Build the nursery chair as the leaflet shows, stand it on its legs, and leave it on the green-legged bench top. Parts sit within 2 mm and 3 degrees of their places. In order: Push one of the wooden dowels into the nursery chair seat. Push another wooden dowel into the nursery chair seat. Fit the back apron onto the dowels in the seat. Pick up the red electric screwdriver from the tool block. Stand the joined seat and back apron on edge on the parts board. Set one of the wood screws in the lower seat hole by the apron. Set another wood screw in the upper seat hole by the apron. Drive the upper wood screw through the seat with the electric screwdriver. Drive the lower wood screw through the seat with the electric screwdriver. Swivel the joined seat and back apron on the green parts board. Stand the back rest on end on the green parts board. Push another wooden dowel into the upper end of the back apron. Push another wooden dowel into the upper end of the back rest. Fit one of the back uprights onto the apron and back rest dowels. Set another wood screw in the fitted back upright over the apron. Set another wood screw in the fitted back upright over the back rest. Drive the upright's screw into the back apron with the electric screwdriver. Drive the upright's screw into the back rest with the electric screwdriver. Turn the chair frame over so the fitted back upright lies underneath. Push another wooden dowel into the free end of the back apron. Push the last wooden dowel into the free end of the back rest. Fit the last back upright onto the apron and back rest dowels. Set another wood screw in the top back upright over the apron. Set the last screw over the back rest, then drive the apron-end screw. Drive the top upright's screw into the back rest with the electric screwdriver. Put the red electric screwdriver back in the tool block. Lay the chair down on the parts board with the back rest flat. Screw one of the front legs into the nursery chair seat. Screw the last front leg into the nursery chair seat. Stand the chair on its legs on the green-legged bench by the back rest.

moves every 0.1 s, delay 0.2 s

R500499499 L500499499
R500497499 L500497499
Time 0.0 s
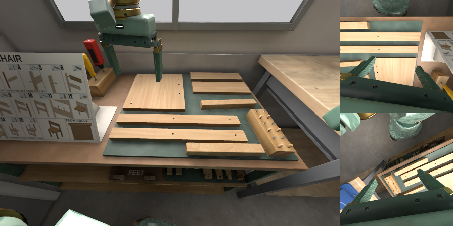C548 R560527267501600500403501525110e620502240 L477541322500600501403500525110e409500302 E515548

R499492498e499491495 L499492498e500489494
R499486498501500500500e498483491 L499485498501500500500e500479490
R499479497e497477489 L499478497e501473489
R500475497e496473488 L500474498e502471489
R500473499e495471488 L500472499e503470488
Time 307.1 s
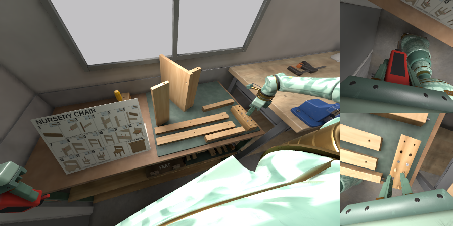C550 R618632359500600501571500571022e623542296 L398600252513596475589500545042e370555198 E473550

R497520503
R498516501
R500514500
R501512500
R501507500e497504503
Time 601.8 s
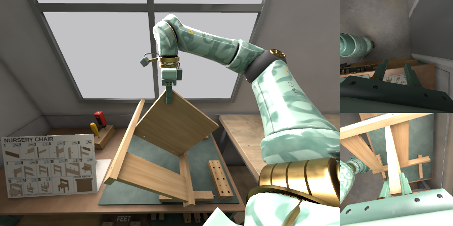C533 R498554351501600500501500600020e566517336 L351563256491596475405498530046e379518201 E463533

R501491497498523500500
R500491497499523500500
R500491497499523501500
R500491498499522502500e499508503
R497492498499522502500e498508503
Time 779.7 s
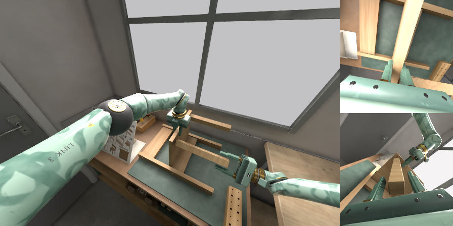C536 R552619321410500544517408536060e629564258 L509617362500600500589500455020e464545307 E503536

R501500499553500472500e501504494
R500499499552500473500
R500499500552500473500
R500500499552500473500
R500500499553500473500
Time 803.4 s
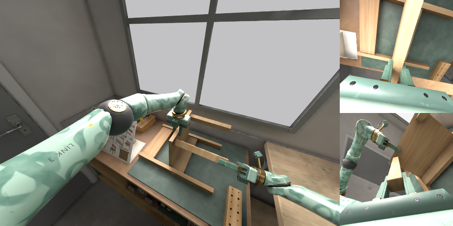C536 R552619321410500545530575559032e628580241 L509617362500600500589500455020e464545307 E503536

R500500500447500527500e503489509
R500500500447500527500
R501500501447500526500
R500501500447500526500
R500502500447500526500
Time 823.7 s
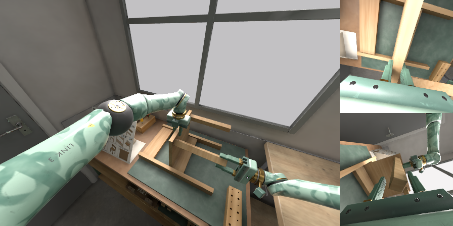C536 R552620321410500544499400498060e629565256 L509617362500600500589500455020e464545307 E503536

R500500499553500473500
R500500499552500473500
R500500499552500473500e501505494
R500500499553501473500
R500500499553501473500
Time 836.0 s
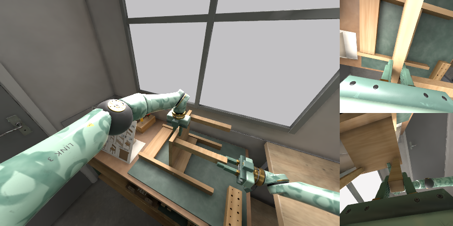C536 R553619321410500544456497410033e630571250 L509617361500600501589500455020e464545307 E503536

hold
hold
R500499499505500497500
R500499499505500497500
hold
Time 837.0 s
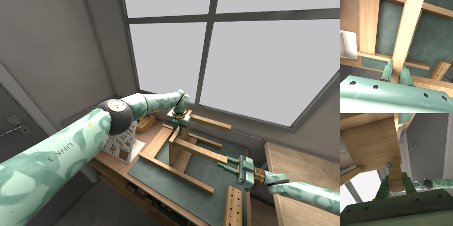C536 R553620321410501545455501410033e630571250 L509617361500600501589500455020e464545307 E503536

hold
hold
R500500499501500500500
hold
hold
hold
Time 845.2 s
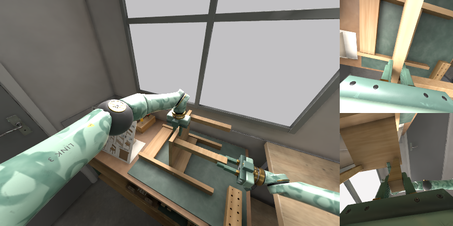C536 R553619321410501545455503411032e630571250 L509617361500600500589500455020e464545307 E503536

R500499499498500501500
hold
hold
R500499499499500501500
R500499499498500501500
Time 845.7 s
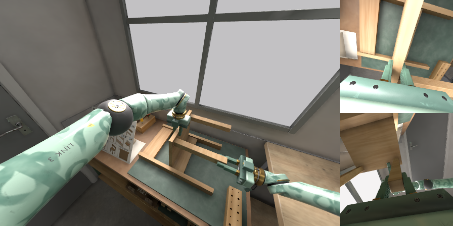C536 R553619321410501545455500410032e630571250 L509617361500600500589500455020e464545307 E503536

R500499499498500502500
R500500499497500502500
R500499499497500502500
hold
R500499499498500501500
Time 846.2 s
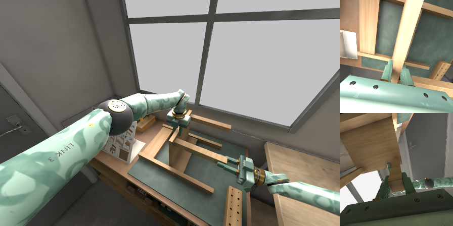C536 R553619321410501545456496411032e630571250 L509617361500600500589500455020e464545307 E503536

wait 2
R500499499498500501500
hold
R500499499497500502500
hold
R500499499497500502500
R500499499496500502500
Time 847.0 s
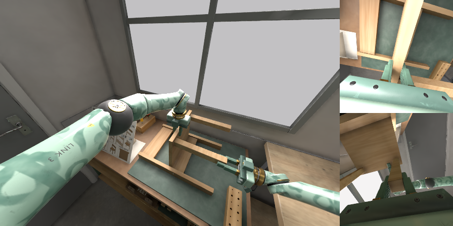C536 R553619321410501544456494411032e630571250 L509617361500600500589500455020e464545307 E503536

hold
R500500499497500502500
hold
hold
R500500499495500503500
R500500499492500504500
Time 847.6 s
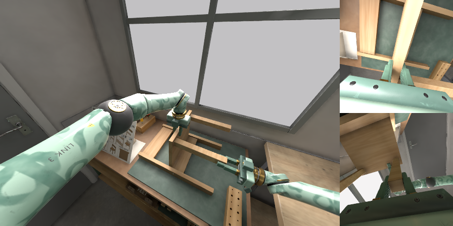C536 R553619321410501544456492411032e630571250 L509617362500600500589500455020e464545307 E503536

R500500499490500506500
R500500499489500506500
R500500499487500507500
R500499499487500507500
hold
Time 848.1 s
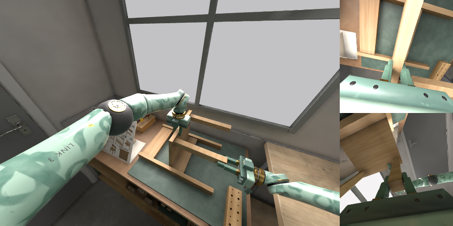C536 R553619321410500544456484412033e630570250 L509617362500600501589500455020e464545307 E503536

hold
hold
R500500499505500497500
R500500499517500491500
R500499499525500487500
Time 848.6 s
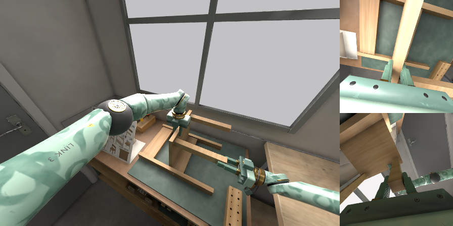C536 R553619321410500545456479413034e630570250 L509617361500600501589500455020e464545307 E503536

R500499499529500485500e500501498
R500498499538500481500
R500500498544500477500
R500500498546500476500
R499500498546500476500
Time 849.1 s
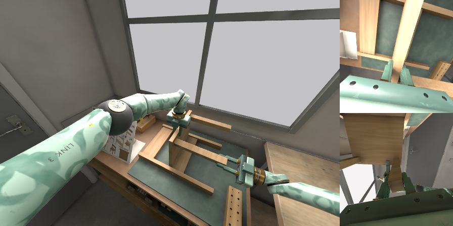C536 R553620321411500545458534416032e629571249 L509617361500600500589500455020e464545307 E503536

R499500498547500476500
R499500497546500476500
R499500497546500476500
R499501497546499476500e499506495
R499501497546499476500
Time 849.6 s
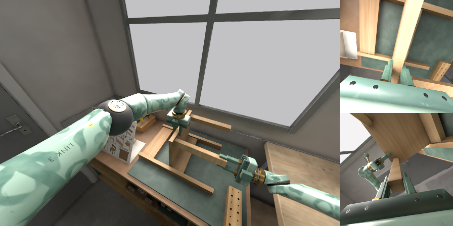C536 R553619322411500545487595473032e629575245 L509617361500600500589500455020e464545307 E503536

R498502496545499476500
R498502496545500476500
R498503496543499477528
R499503497528499485500
hold
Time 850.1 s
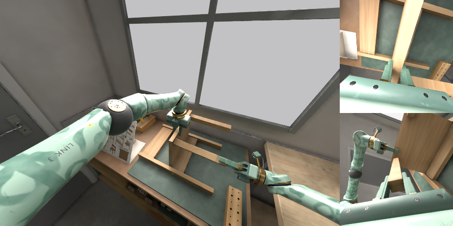C536 R553618322411500545526582551033e628579242 L509617361500600500589500455020e464545307 E503536

hold
hold
hold
R500500500479500510500
R500500500458500521500e503490508
R500499500449500527500
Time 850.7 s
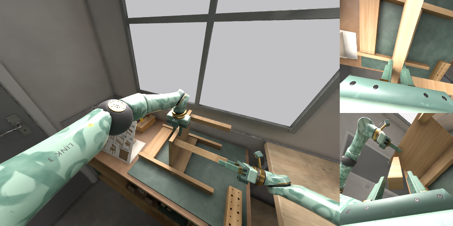C536 R553619321410500544532570564060e627580241 L509617361500600501589500455020e464545307 E503536

R500499499448500527500
R500500499447500527500
R500499500447500527500
R500499500448500527500
R500499500448500527500e502490510
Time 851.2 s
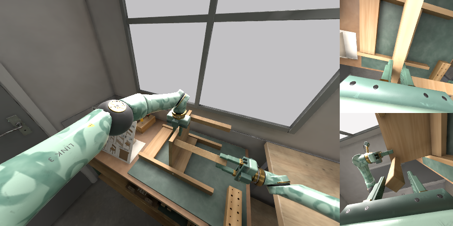C536 R553620321410500544492598484060e629576245 L509617362500600501589500455020e464545307 E503536

R500500500448500527500
R500499500447499527500
R500500499447499527500
R500500500448500527500
R500500500448500527500
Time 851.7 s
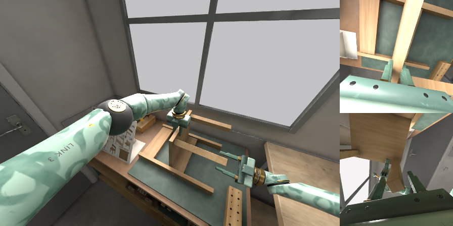C536 R553619321410500544458532415060e630572249 L509617361500600500589500455020e464545307 E503536

R499499500448499527500
R500499499448499527500
R500499499448500527500e500491510
R500499499447500527500
R499500500448500527500
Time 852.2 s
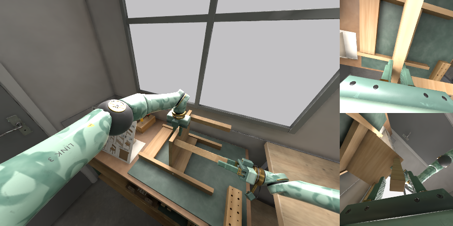C536 R553619321410500544467432434060e630568252 L509617361500600500589500455020e464545307 E503536

R499500500448500527500
R500499500448500528500
R500499500448499528500
R500500500451499526460e497492511
R500500500468500516460
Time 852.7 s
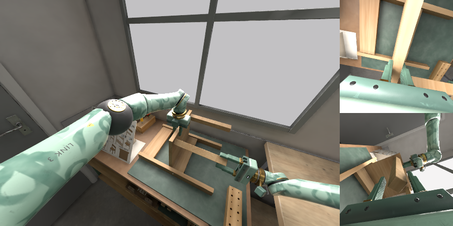C536 R552619321411500545511403522060e629564257 L509617361500600501589500455020e464545307 E503536

R500499500488500506460
R499500498498500501490
R499500498504500498490
R500500499522500489490
R500500499541500479500
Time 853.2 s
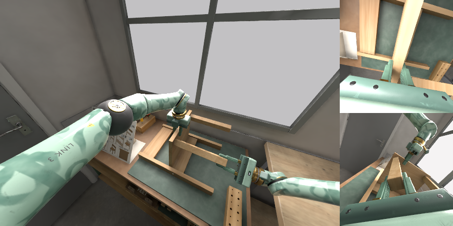C536 R553619321410500544531429563032e628562260 L509617361500600500589500455020e464545307 E503536

R499500498551500473500
R499501498553500472500
R499501498554500472500
R499501498554500472500
R499501498554500472500e501506493
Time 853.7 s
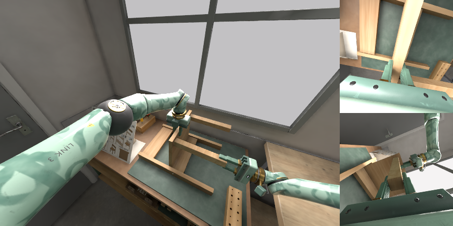C536 R553619321410500544502400503032e629565256 L509617361500600500589500455020e464545307 E503536

R499502498553500472500
R499502498554500472500
R499502498553500472500
R499503498553500472500
R500503498554500472500
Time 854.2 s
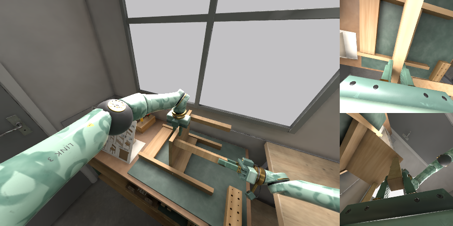C536 R553618321410500544462449423032e630568252 L509617362500600501589500455020e464545308 E503536

R500503499554500472500
R500503499554500472500e499506494
R500503499553500472500
R500503499553500472500
R500503499553500472500
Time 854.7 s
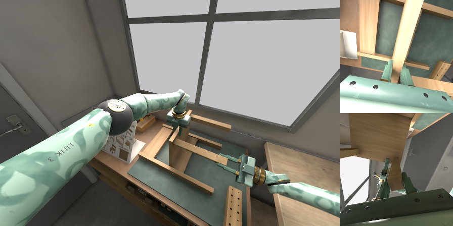C536 R553618321410500544462551423032e630572248 L509617362500600501589500455020e464545308 E503536

R500502500554500472500
R500502500554500472500
R500502500554500472500
R500502500554500472500e497508494
R500501500550500474528
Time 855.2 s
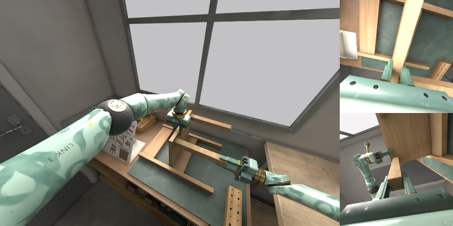C536 R553619321411500545502600504032e629577244 L509617362500600501589500455020e464545308 E503536

R500501500532500483500
R500501499513500493500
hold
hold
R500500500
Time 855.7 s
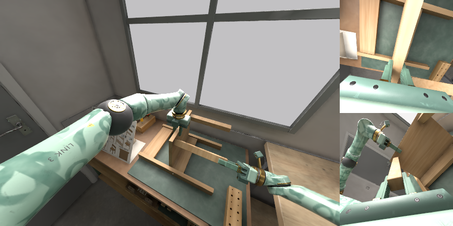C536 R553619321411500545532571563032e628580241 L509617362500600501589500455020e464545308 E503536

hold
hold
R500499500479500511500
R500499500458500521500
R500499500449499526500
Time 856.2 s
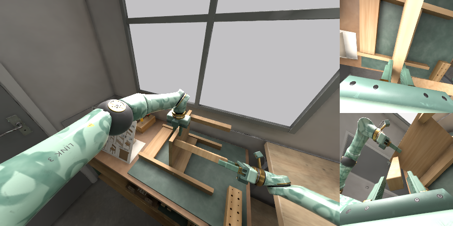C536 R553619321411500545531572562060e628580241 L509617361500600501589500455020e464545307 E503536

R500500499448500527500
R500500500447500527500
R500500500447500527500e502490510
R500499500447500527500
R500499499448500527500
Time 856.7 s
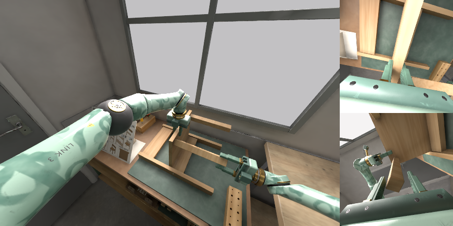C536 R552619321410500544488596475060e629576245 L509617362500600501589500455020e464545307 E503536

R500499499448500527500
R500500500448500527500
R500500500448499527500
R500499500448499527500
R500499500448500527500e501490509
